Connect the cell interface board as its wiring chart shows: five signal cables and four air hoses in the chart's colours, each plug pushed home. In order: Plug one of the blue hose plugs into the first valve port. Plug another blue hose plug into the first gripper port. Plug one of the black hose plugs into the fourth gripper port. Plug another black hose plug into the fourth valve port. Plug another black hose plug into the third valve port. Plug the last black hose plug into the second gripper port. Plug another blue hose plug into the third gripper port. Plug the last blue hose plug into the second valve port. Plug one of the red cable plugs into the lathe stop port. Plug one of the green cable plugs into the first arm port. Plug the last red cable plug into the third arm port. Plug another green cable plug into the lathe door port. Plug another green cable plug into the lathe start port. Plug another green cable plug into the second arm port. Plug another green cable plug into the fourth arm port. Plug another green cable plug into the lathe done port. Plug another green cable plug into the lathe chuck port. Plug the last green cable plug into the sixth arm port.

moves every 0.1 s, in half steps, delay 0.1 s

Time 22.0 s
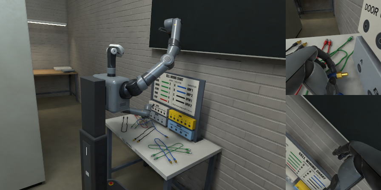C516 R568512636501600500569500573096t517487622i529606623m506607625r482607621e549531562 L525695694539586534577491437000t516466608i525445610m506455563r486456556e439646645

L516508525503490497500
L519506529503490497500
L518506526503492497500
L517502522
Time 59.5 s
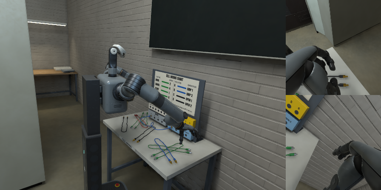C516 R587649509527596502585475546096t517487622i529606623m506607625r482607621e497552462 L478649701502587550588475540008t517471607i525437608m506456575r487459567e427564695

hold
hold
hold
hold
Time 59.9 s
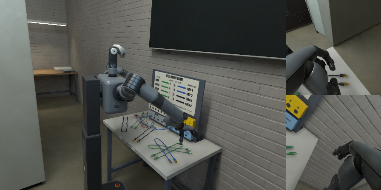C516 R586649507527596502585475546096t517487622i529606623m506607625r482607621e496552461 L479649700502587550588475540008t517471607i525437608m506456575r487459567e428564696

Rm500487500r500495501
Rm500461491r502473499
Ri500499500m500444469r505441478
Rm500455455r504442453
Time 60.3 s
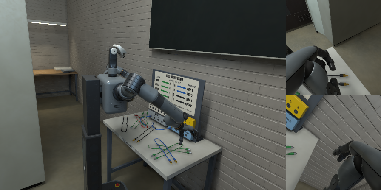C516 R586649508527596502585475546094t517487622i529606623m506589623r483597622e496552461 L479649701502587550588475540008t517471607i525437608m506456575r487459567e428564696

Rm500478462r502467449
hold
Rr500499491
Rr500500497
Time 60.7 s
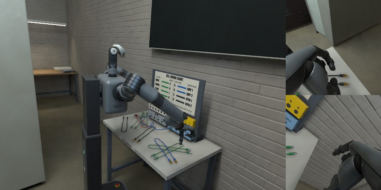C516 R586649508527596502585475546071t517487622i529605624m506544577r487540569e496552461 L479649701502587550588475540008t517471607i525437608m506456575r487459567e428564696

hold
R499500502502502501500
R500500506505504504500
R499502513509506505500
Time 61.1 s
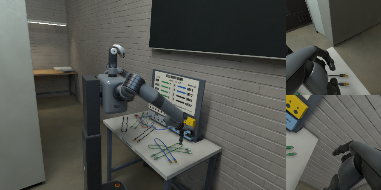C516 R586649508527596502586475545071t517487622i529605624m506544575r487540567e496552461 L479649701502587550588475540008t517471607i525437608m506456575r487459567e428564696

R500504517514510508500
R501502524519514512500
R502504529522518515500
R502504535524520516500
